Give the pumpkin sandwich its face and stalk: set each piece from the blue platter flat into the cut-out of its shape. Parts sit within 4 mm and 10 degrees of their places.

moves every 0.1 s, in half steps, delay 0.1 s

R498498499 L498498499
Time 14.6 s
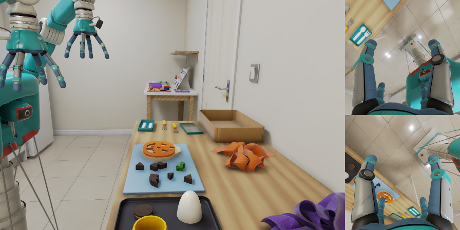C513 R411517396500600499486501599126t500427623i572500623m500572623r428500623e363484344 L420498471500600500514500401126t500573623i573500623m500427623r427500623e367473511

B502500505
B509500518
R501498503 L501498503 B517501537
B523501553
B527502562
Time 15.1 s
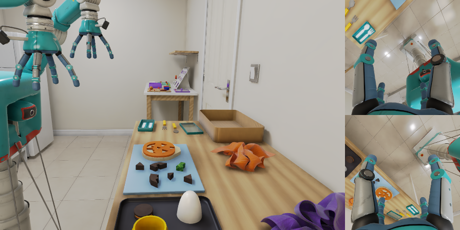C513 R421517403500600499480501598126t500427623i572500623m500572623r428500623e373484347 L425498479500600500520500402126t500573623i573500623m500427623r427500623e369473514

R502498501 B529503563
R502498501 B528505554
B523507539
B516508518
R493496492 L495494493 B509510498
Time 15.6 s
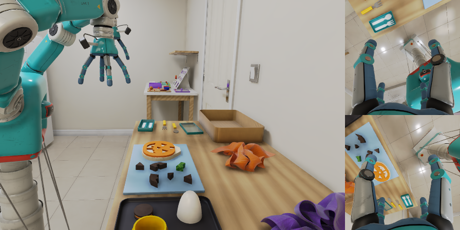C513 R449517432499600499457501590126t500427623i572500623m500572623r428500623e417483367 L435498506499600500543500410126t500573623i573500623m500427623r427500623e371473528

hold
hold
hold
hold
hold
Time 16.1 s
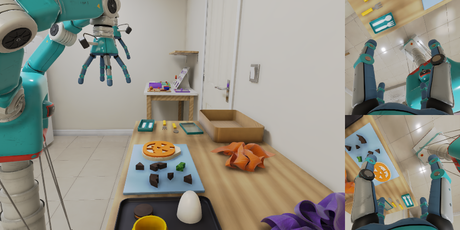C513 R448517430500600499458501591126t500427623i572500623m500572623r428500623e417484367 L435498505500600500542500409126t500573623i573500623m500427623r427500623e373473528

L498498499
hold
hold
B500500500
Ri503500499r497500499
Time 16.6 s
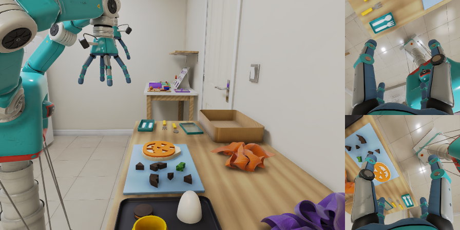C513 R448517430500600499458501591126t500427623i572500623m500572623r428500623e417484367 L435498504500600500541500409126t500573623i573500623m500427623r427500623e373473528

Ri510500495r490500495
Ri512500494r488500494
Ri518500489r482500489
Ri514500490r486500490
Ri510500493r490500493
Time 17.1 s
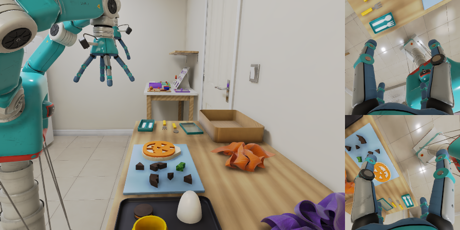C513 R448517429500600499459501591126t500427623i588500615m500572623r412500615e417484367 L435498504500600500541500409126t500573623i573500623m500427623r427500623e373473528

hold
Ri503500497r497500497
R498498499500502500500t500503500i504500497m500498500r496500497
R508506493500516500500t500511500m500489500
R522516484500538500500t500512500m500488500e509518491
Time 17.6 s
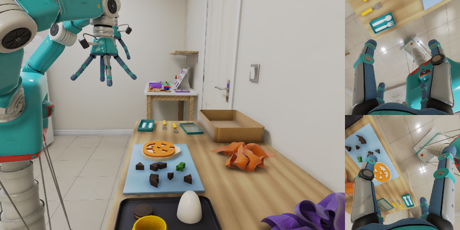C513 R448517429500600499460501592126t500429623i593500611m500571623r407500611e417484367 L435498504500600500541500409126t500573623i573500623m500427623r427500623e373473528

R536526474500560500500t500510500m500489500
R545534465500578500500t500507499m500490499
R549540462500588500500t500506500m500489500
R552544462500592500500t500505500m500489500
R553544462500592500500t500506500m500488500
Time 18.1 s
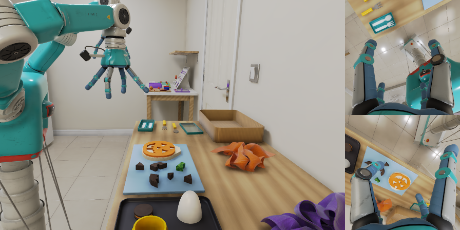C513 R459526422499600499525501597094t500445623i595500610m500552623r406500610e419489364 L435498504500600500541500409126t500573623i573500623m500427623r427500623e373473528

R552544462500590500500t500507500m500489500
R549544462500588500500t500508500m500488500
R548542464500586500500t500508500m500488500
R548542464500584500500t500508500m500488500
R547544466498582499500t500508500m500487500
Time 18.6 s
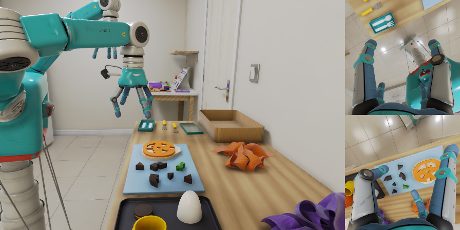C513 R474539412499600500589501546067t500456623i595500610m500536624r405500610e421494362 L435498504500600500541500409126t500573623i573500623m500427623r427500623e373473528

R544544467498578499500t500512500m500487500
R543542469501576498500t500512500m500487500
R541542469501572498500t500512500m500494500e514518503
R538542470498570499500t500513500m500493500
R537544472498566499500t500513500
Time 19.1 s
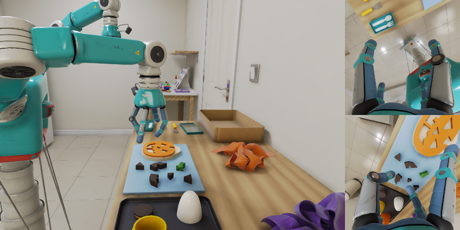C513 R486552403499600500597501476034t500472623i595500610m500520624r405500610e424498363 L435498504500600500542500409126t500573623i573500623m500427623r427500623e373473528

R536542474500564500500t500506497i501500499m500488495r499500499
R532542474500558500500t500502499i502500498m500498499r498500498
R531542475501554498500t500505498i501500499m500493497r499500499
R525540482499546497500t500515494i499500500m500483490r501500500
R519536485498536499500t500522488i497500503m500473480r503500503
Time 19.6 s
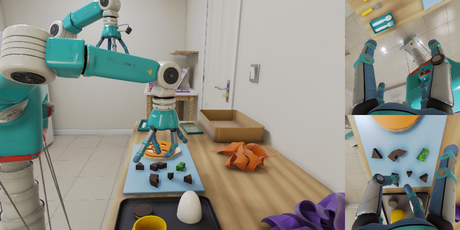C513 R496564397500600500570500428013t500484621i594500611m500511621r406500611e429501366 L435498504500600500542500409126t500573623i573500623m500427623r427500623e373473528

R513528489500524500500t500496502i503500497m500507503r497500497
R506518492500514500500t500492505i503500497m500515508r497500497
R502508496500506500500i504500496r496500496
Rt500497502
hold
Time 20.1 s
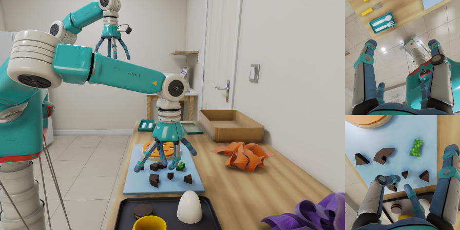C513 R499570395499600500557500418016t500485623i595500610m500514622r405500610e432503368 L435498504500600500542500409126t500573623i573500623m500427623r427500623e373473528

R498498499i501500499r499500499
hold
hold
R498496499
R497494501
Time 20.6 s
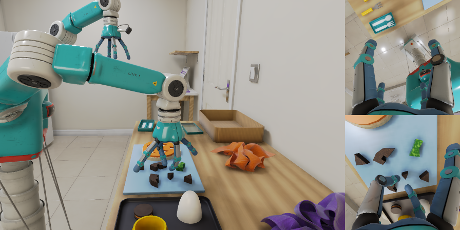C513 R499570395500600500557500418018t500484623i596500608m500516623r404500608e432503368 L435498504500600500542500409126t500573623i573500623m500427623r427500623e373473528

hold
hold
hold
R508502502
R515506506501498498500
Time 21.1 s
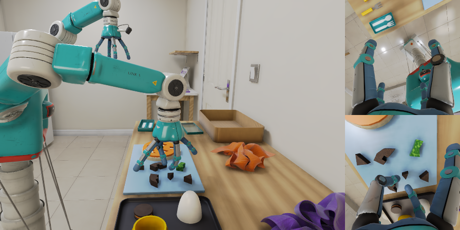C513 R499570395500600500557500418018t500484623i596500608m500516623r404500608e432503368 L435498504500600500542500409126t500573623i573500623m500427623r427500623e373473528

R512510506
R504512502
R499516497
R498520499
R500518500
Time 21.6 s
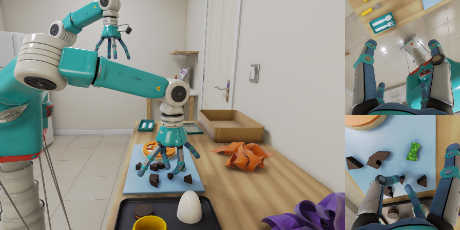C513 R501574396500600500558500418018t500484623i596500608m500516623r404500608e434504370 L435498504500600500542500409126t500573623i573500623m500427623r427500623e373473528

R498512499
hold
hold
hold
Rt500505500m500495500
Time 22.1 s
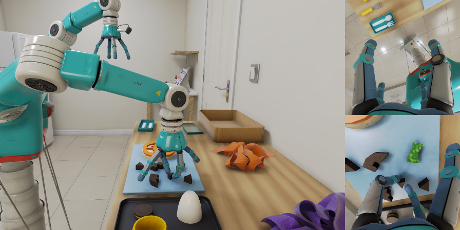C513 R501577396500600500558500418018t500484623i596500608m500516623r404500608e435505370 L435498504500600500542500409126t500573623i573500623m500427623r427500623e373473528

hold
Rt500505500m500495500
Rt500505500m500494500
Rt500505500m500495500
Rt500501499m500498498
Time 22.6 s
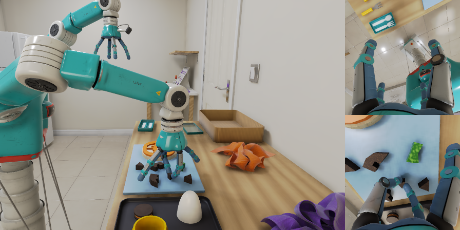C513 R501577396500600500558500418007t500490624i596500608m500511624r404500608e435505370 L435498505500600500542500409126t500573623i573500623m500427623r427500623e373473528

Rt500503498i499500501m500494496r501500501
Ri498500502r502500502
R498494499t500505498i497500503m500493497r503500503
R498486499i496500503m500494498r504500503
R497470505500490500500i495500504r505500504
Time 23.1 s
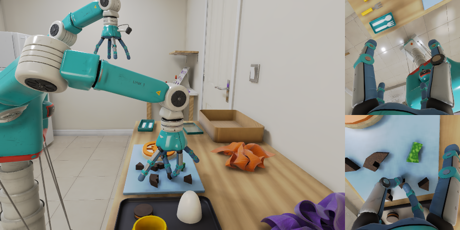C513 R501576396500600500558500418005t500491623i594500610m500509623r406500610e435505370 L435498505500600500542500409126t500573623i573500623m500427623r427500623e373473528

R496452512500470500500i495500504r505500504
R493452521500450500500
R491466529500432500500i496500503r504500503
R491480534500418500500
R490488536498412499500
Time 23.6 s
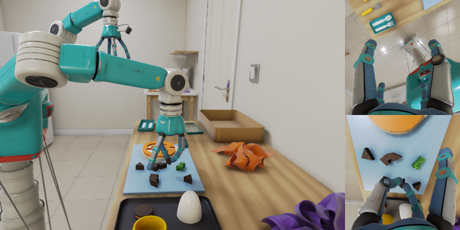C513 R500567401500600501587500450005t500491623i588500615m500510624r412500615e434503370 L435498504500600500542500409126t500573623i573500623m500427623r427500623e373473528

R489492537498408499500e506494510
R489494539500408500500e507494513
R489494539500408500500e508498511
R489496537499408502500e508502511
R489498535500408500500e507502508
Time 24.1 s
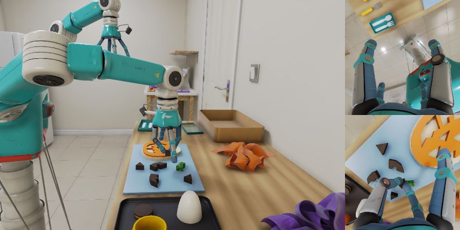C513 R497566411500600500595500533005t500491623i587500616m500510624r413500616e435502372 L435498505500600500542500409126t500573623i573500623m500427623r427500623e373473528

R489498537500408500500e508502511
R489498537500408500500e510502512
R489498539500406500500e508502511
R489498537500408500500e510502514
R489498537500408500500e510502514
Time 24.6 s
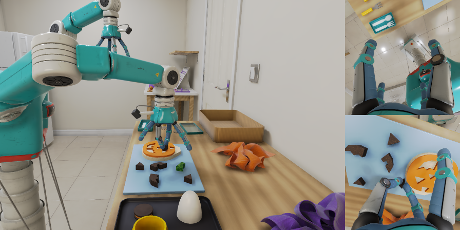C513 R495566422500600500536500593005t500491623i587500616m500510624r413500616e438503375 L435498505500600500542500409126t500573623i573500623m500427623r427500623e373473528

R489498537500408500500e510502514
R488500536500408500500e510504514
R489500537500406500500e511504517
R489500537498406499500
R489500535498412499500
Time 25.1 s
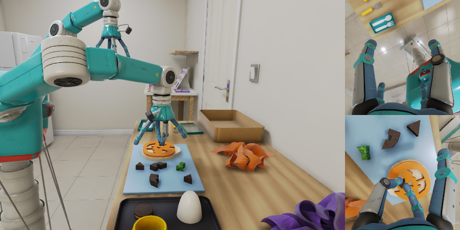C513 R492567432500600500451500587005t500491623i587500616m500510624r413500616e441503380 L435498505500600500542500409126t500573623i573500623m500427623r427500623e373473528

R488502532500420500500
R492502528500434500500
R494504520500448500500
R496502512500468500500e503498508
hold
